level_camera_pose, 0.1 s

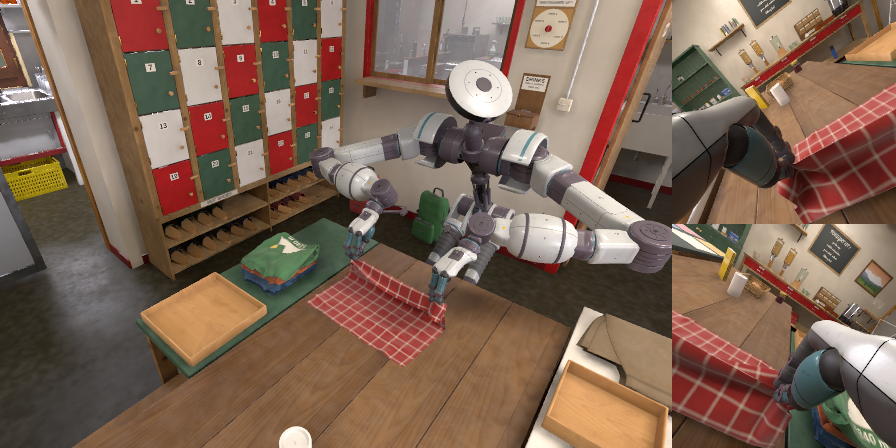R 80 771 1097, -21 95 -22, -65 -31 -70, 0, tips 20 46 154, 29 61 154, 6 60 155. L 319 770 878, -20 95 -22, 64 30 71, 0, tips 20 -47 153, 31 -63 155, 6 -57 153. Base. Camera 902, 1 51 86, 100 -2 0
R520693524479595478435469430000t500500500i500500500m500500500 L580693470480595478564530571000t500500500i500500500m500500500 B500500500

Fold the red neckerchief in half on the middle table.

R516693521477594475436466431000t503519494i499489496m500496498 L576693466477594475563534570000t502486495i498511496m500501499
